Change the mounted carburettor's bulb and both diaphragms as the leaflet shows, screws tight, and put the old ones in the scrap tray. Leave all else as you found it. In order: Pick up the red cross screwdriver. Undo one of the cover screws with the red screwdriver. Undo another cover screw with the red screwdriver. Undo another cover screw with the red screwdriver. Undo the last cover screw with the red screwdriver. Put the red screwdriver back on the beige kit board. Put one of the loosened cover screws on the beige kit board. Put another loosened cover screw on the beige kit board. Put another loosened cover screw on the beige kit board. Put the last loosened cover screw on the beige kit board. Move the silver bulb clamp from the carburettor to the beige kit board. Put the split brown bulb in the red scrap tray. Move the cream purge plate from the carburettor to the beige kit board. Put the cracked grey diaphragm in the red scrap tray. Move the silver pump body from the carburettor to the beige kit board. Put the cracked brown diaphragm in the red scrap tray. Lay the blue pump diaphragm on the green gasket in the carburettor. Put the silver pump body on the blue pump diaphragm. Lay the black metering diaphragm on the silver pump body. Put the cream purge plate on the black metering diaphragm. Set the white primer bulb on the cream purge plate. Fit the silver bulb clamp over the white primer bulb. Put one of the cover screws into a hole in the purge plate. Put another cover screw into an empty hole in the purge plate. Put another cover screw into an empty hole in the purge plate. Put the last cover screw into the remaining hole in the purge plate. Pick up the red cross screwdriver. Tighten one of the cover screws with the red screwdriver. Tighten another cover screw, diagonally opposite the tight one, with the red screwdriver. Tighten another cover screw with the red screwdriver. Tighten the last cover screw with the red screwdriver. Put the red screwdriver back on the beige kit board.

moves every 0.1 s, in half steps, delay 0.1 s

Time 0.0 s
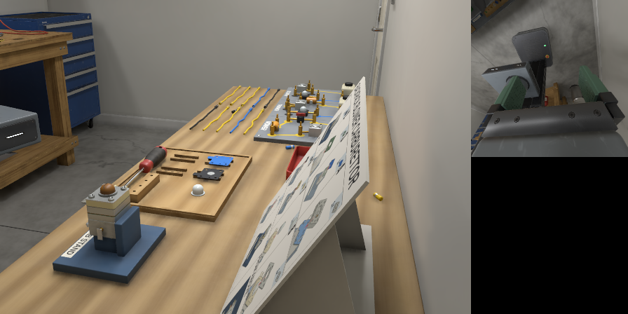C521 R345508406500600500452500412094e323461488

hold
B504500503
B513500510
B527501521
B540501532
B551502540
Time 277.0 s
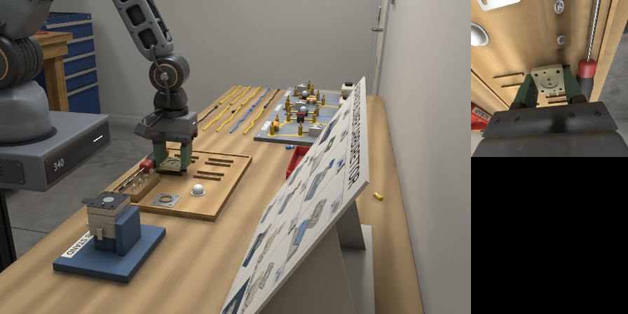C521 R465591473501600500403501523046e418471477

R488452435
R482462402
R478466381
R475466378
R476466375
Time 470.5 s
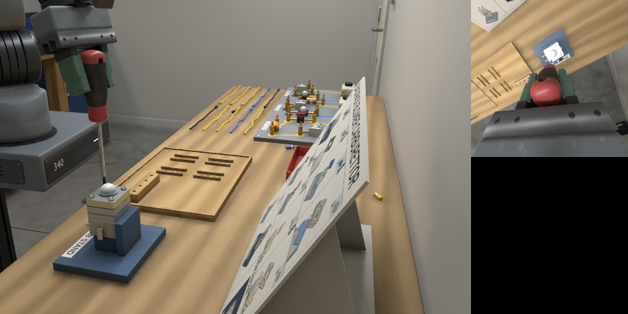C521 R448538407523594476431498427032e383461477

R508504501502596499500
R510504500502600499500
R510504498502606499500
R509504496500612497500
R508504494500618497500
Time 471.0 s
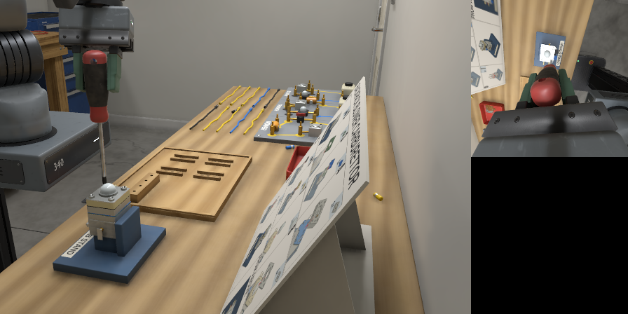C521 R450538407495595468401498510032e391462471

R507504493500620497500
R506504491499618498500
R506504491499618498500
R503504490499618498500
R500504490497618500500
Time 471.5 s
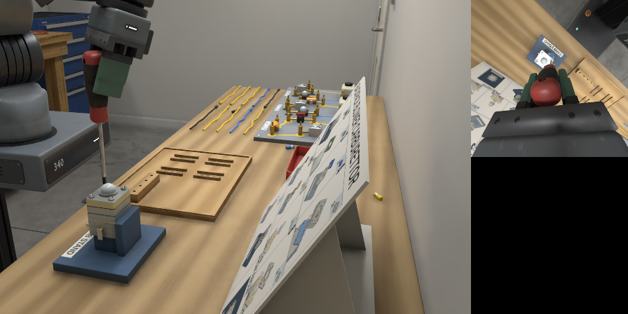C521 R451538406470595489461498592032e404467460

R499504491497618500500
R497502492497618500500
R498496497497588500500
R499486498497542500500
R501484502500480500500
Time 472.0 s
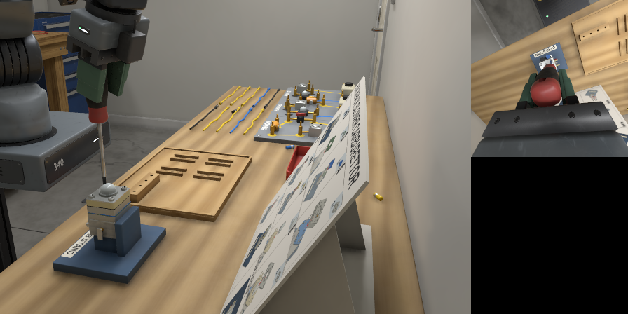C521 R451538404473595517550499586032e406470454

R502490506500424500500
R503498508500390500500
R500498510500378500500
R497498507500378500500
R496498505501380502500
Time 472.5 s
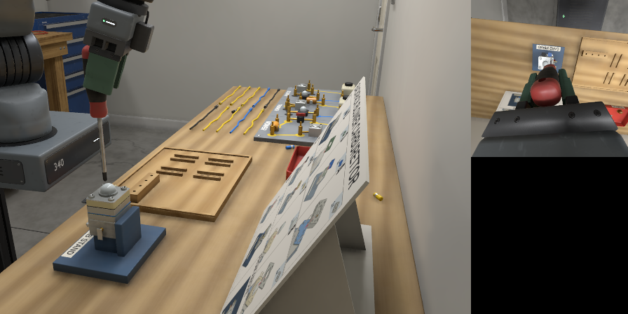C521 R451536406470595492473500596032e402466462

R495498506501380502500
R495498506500378500500
R493498505500378500500
R492500503500380500500
R493500500500384500500
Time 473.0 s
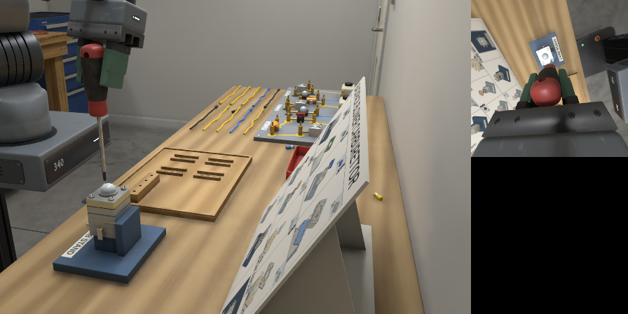C521 R450536407493595469402500520032e388461473

R492498499500392500500
R493498497501398502500
R495500496500400503500
R495500496498402501500
R495500493500402500500
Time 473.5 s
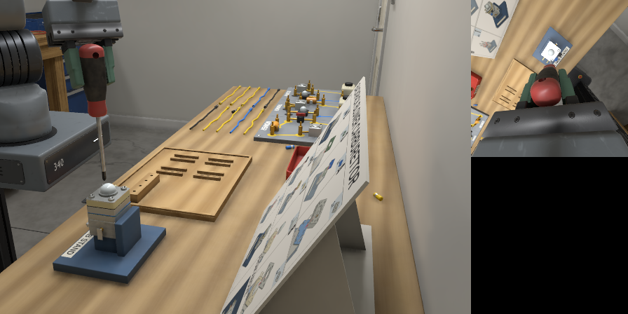C521 R448536407521595476427499432032e382461477

R495500493500400500500
R497500492500394500500
R500500493500386500500
R503500493500382500500
R503500493500378500500
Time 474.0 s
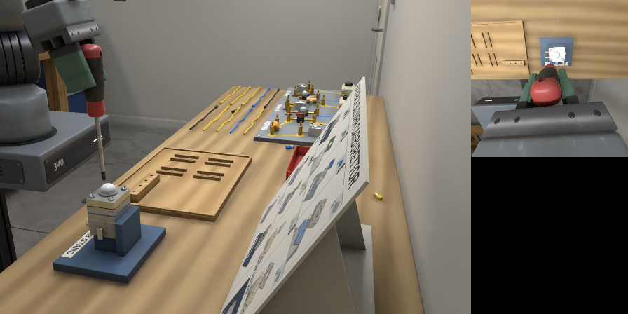C521 R447536405532595504514499401032e387462468

R503500493499378498500
R505500494499376498500
R507500495500390500500
R503502498500424500500
R500508500499458498500
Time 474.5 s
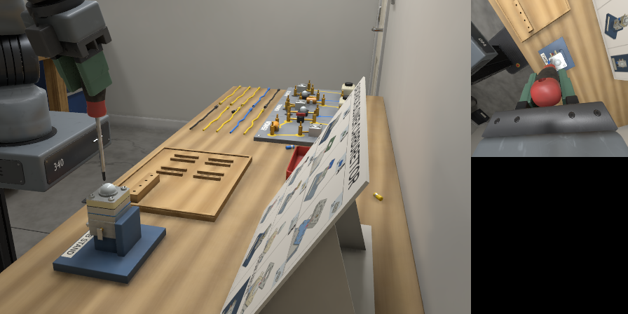C521 R449536403513595529592499461032e396467456

R500512500
R500514500500508500500
R498508501500538500500
R498504501498548501500
R498502501498532501500
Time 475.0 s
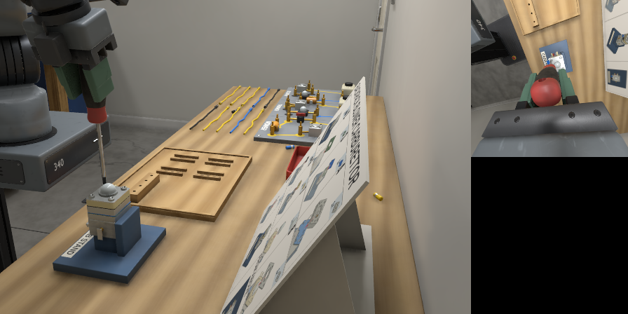C521 R448538403516595528590498456032e395466457

hold
hold
hold
R497502502500548500500
R493504507500594500500
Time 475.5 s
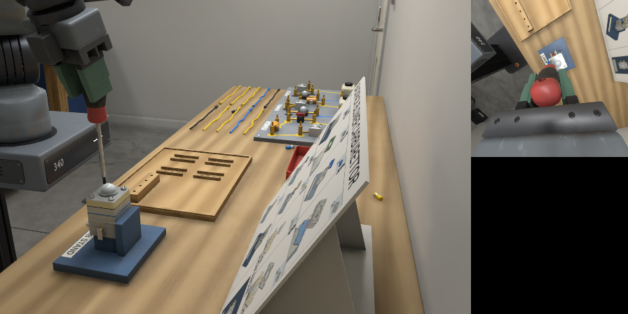C521 R448538404518595526584499446032e393465459

R492504510498616501500
R497504510501618502500
R501504509502616503500
R501504509504612502500
R503504508503606500500
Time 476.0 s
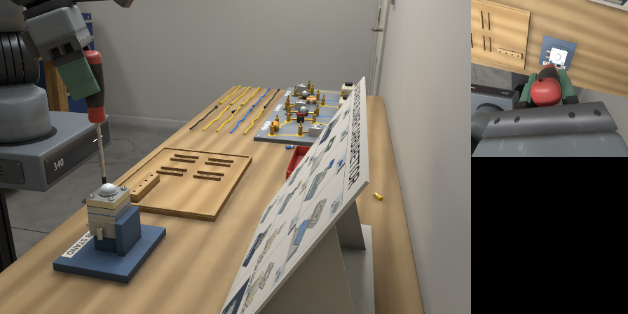C521 R447538406533594497496498400032e384461473

R505504507503598500500
R506504505503594500500
R508504504503594500500
R508504504502596499500
R510504503502598499500
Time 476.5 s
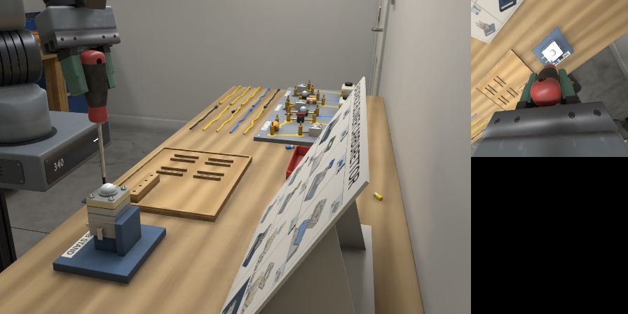C521 R448538407518594473420498440032e383461476

R508504501502600499500
R509504499503604498500
R509504496502612496500
R509504496500616497500
R510504493499618498500
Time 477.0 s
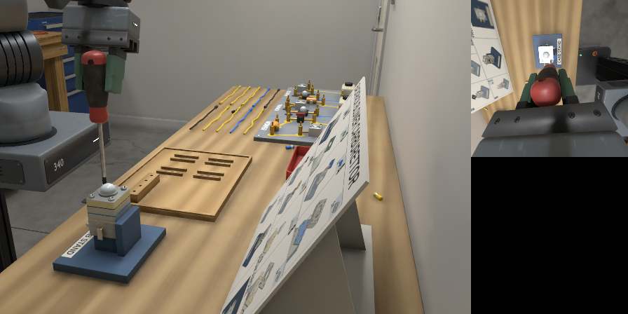C521 R450538407489595470405499531032e394463469

R507504493499620498500
R505504489499618498500
R502504489498618497500
R500504490499618498500
R499504491497616500500
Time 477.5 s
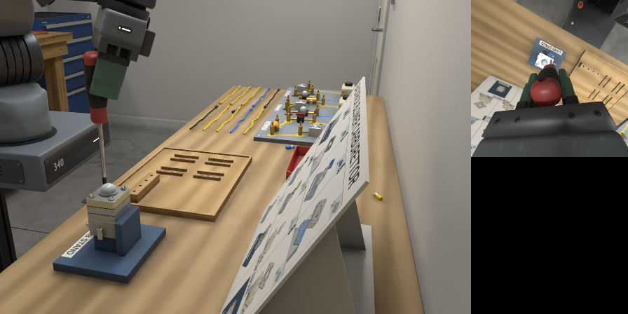C521 R451538405468595496482498598032e405468458

R498504494497618500500
R498496497497588500500
R499488498498542501500
R501484502498480501500
R502490506500422500500
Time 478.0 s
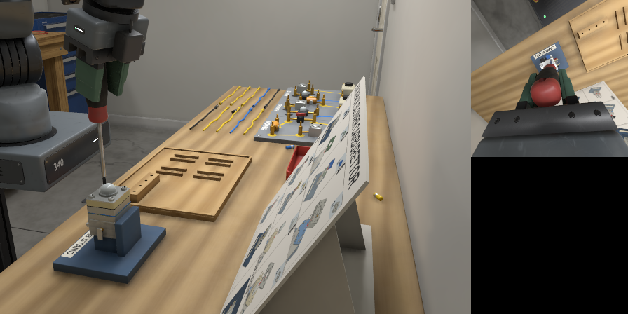C521 R451537404473595516550499587032e406470454

R503496508500388500500
R501498509500380500500
R499498508500378500500
R496498508501380502500
R495498506501378502500
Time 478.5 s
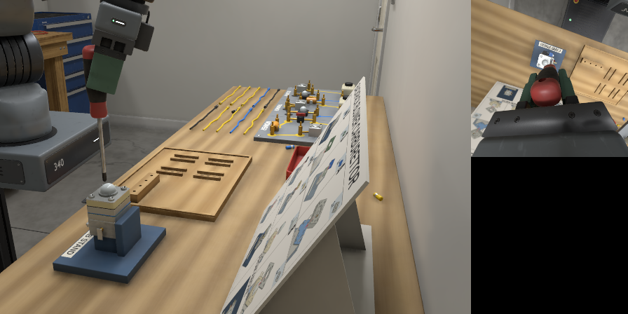C521 R451536406472595485453500588032e400465465

R493500505500380500500
R492500503502378499500
R492498503501380502500
R493498500500384500500
R493500500500392500500
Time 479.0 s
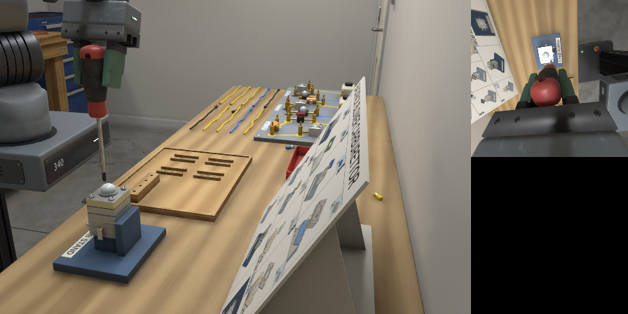C521 R449536407500595468400499499032e386461474

R493500497500398500500
R495498496498400501500
R494498495498400501500
R495500493501400502500
R498500494501400502500
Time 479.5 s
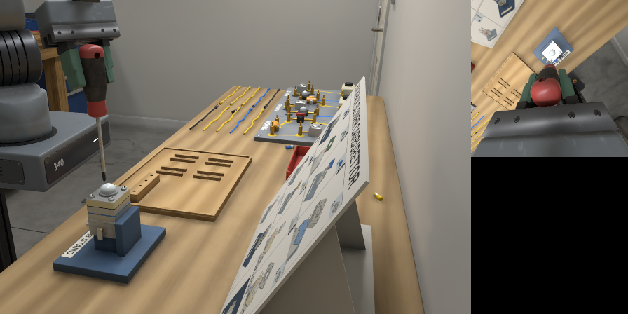C521 R447536406526595480440499420032e383461476

R498500494500396500500
R498500494499388498500
R501500492499380498500
R504500492498378501500
R504500492498378501500
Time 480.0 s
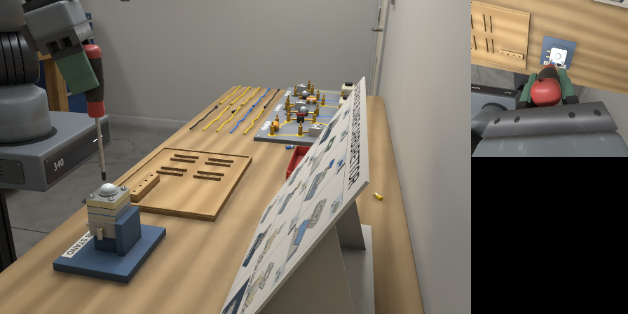C521 R448536404531595511535499406032e389463465

R504500495500376500500
R505502497500392500500
R503504498500424500500
R502506499499458498500
R500512500
